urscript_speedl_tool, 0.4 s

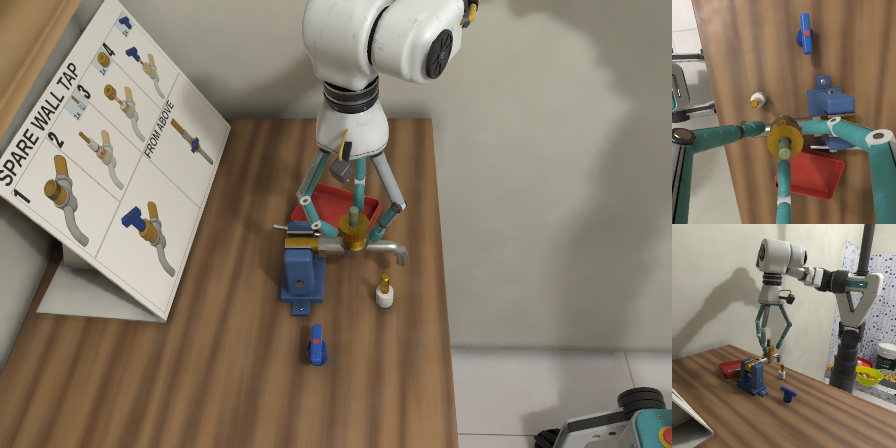R 0 650 587, 0 100 0, -77 0 63, 48, tips 0 -31 199, 26 15 199, -26 15 200. Base. Camera 777, -3 74 67, 100 4 0

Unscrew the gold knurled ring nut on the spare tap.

speedl(in_tool([0.000, 0.000, 0.000, -0.01, 0.00, 1.87]), a=5)
rq_move(202)
set_thumb([0.000, 0.013, 0.000])
set_index([-0.014, -0.007, 0.000])
set_middle([0.013, -0.007, -0.002])
set_base([0.000, 0.000, 0.000])
